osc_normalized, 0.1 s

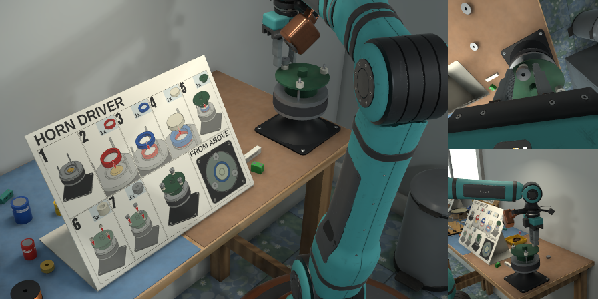R 426 -179 178, 0 0 -100, -9 -100 0, 34. Base. Camera -501 712 818, 65 -50 -58, -61 -79 0

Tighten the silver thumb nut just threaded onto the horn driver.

[0.000, 0.000, 0.000, 0.000, 0.000, 0.000, 0.36, 0.000, 0.000, 0.000]
